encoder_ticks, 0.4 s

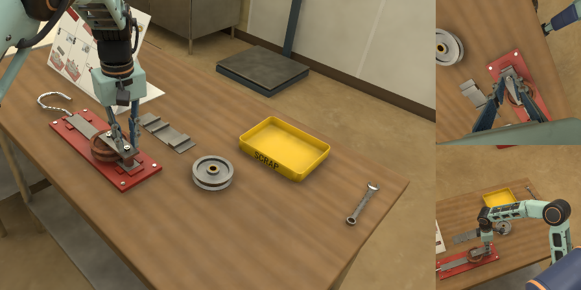R joints 14 37 50 104 -34 55 -26, 470 192 91, 0 0 -100, -97 23 0, 22. Torso joints 376. Base. Camera 129 -385 619, 58 51 -63, 69 -72 6
2213,2466,2622,3236,1660,2675,1749,22,376,0,0,2048

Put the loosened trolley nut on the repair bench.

2106,2414,2472,3232,1774,2642,2266,22,376,0,0,2048
